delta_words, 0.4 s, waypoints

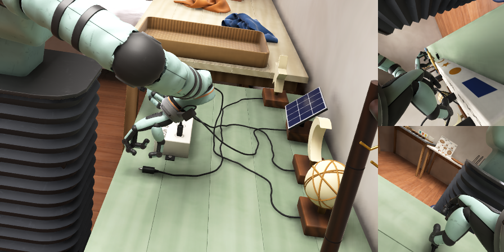R -40 553 978, -3 96 -27, -99 0 14, 15, tips 14 20 90, 14 59 91, 5 36 62. L 25 537 1252, 87 42 -27, 30 0 95, 16, tips 14 -20 91, 14 -59 91, 6 -37 62. Camera 605, 5 43 90, 99 -12 0

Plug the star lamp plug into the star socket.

R right 15 up 6 away 4 cw 28 open 1t499500500i500500500m500500500 L right 0 open 1t500500500i499500501m500500500
